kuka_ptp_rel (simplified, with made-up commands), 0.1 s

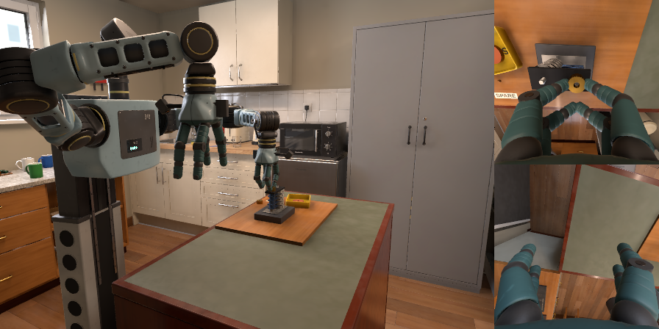R joints 129 59 -113 90 -71 101 119, 481 -339 1144, 0 0 -100, 0 100 0, 112, tips 19 -66 131, 19 66 131, -19 66 131, -19 -66 131. L joints 92 38 -92 94 -89 89 -46, 501 148 986, -1 1 -100, -20 -98 -1, 15, tips 19 16 130, 19 -16 130, -19 -5 126, -19 4 126. Torso joints 719. Base. Camera 730 -905 1253, -27 95 -18, 96 27 -1

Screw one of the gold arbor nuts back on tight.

L: GRIP(0.6)
